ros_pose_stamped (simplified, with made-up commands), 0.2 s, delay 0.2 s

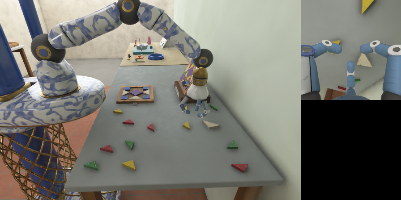R 642 -23 48, -1 0 -100, 100 -1 -1, 41, tips 0 -28 132, 25 14 133, -25 14 133. Base. Camera 436 -645 470, 1 87 -49, 100 -2 -1
pose: {position: {x: 0.6422, y: -0.0234, z: 0.0483}, orientation: {x: -0.710, y: -0.704, z: 0.006, w: 0.004}}
gripper: {position: 0.0407}
thumb: {thumb_x: 0.0000, thumb_y: -0.0283, thumb_z: 0.1324}
index: {index_x: 0.0245, index_y: 0.0142, index_z: 0.1327}
middle: {middle_x: -0.0246, middle_y: 0.0140, middle_z: 0.1329}
base: {forward: 0.0000, left: 0.0000, turn_left: 0.000}

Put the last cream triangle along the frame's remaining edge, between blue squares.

pose: {position: {x: 0.7007, y: -0.0584, z: 0.0454}, orientation: {x: -0.710, y: -0.704, z: 0.002, w: -0.001}}
gripper: {position: 0.0409}
thumb: {thumb_x: 0.0000, thumb_y: -0.0280, thumb_z: 0.1324}
index: {index_x: 0.0250, index_y: 0.0138, index_z: 0.1326}
middle: {middle_x: -0.0247, middle_y: 0.0141, middle_z: 0.1329}
base: {forward: -0.0001, left: 0.0000, turn_left: 0.000}
